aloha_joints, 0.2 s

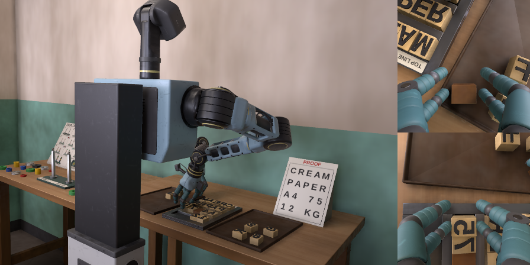R joints 74 19 -111 110 -125 49 -78, 334 77 44, 9 41 -91, 99 1 10, 36, tips 19 -26 131, 19 26 131, -19 26 131, -19 -26 131. L joints 60 21 -72 51 -94 94 141, 486 150 34, -42 -19 -89, -41 91 0, 47, tips 19 31 131, 19 -31 131, -19 -31 131, -19 32 131. Torso joints 787. Base. Camera -718 -772 484, 79 60 -12, 60 -80 4
[1.048, 0.367, -1.260, 0.892, -1.646, 1.644, 2.466, 0.42, 0.019, 0.031, 0.131, 0.019, -0.031, 0.131, -0.019, -0.031, 0.131, -0.019, 0.032, 0.131, 1.298, 0.325, -1.940, 1.917, -2.181, 0.854, -1.369, 0.32, 0.019, -0.026, 0.131, 0.019, 0.026, 0.131, -0.019, 0.026, 0.131, -0.019, -0.026, 0.131, 0.787, 0.000, 0.000, 0.000]

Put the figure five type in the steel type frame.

[1.047, 0.369, -1.260, 0.897, -1.647, 1.643, 2.467, 0.42, 0.019, 0.032, 0.131, 0.019, -0.031, 0.131, -0.019, -0.032, 0.131, -0.019, 0.031, 0.131, 1.293, 0.331, -1.941, 1.909, -2.161, 0.836, -1.387, 0.32, 0.019, -0.026, 0.131, 0.019, 0.026, 0.131, -0.019, 0.020, 0.130, -0.019, -0.020, 0.129, 0.787, 0.000, 0.000, 0.000]
